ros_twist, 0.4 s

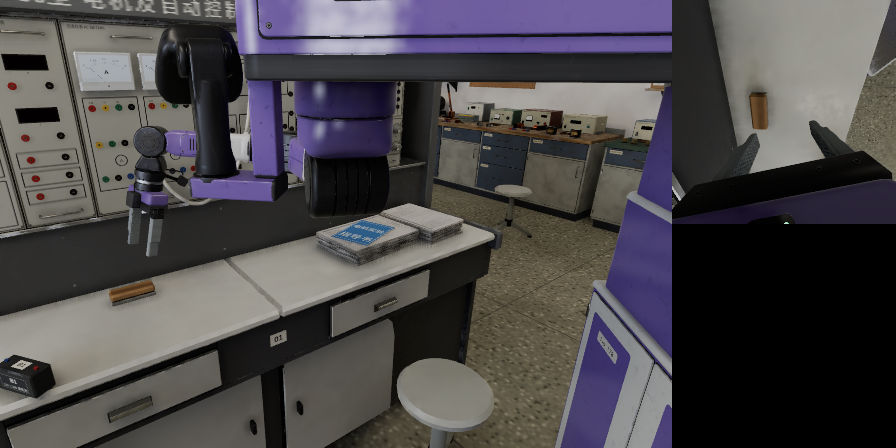R 855 -237 172, 17 17 -97, -86 51 -6, 85. Camera 222 626 582, 15 -93 -35, -99 -16 0

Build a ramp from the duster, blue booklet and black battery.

twist: {linear: {x: 0.064, y: -0.086, z: -0.103}, angular: {x: 0.19, y: -0.22, z: -0.52}}
gripper: {position: 0.085}
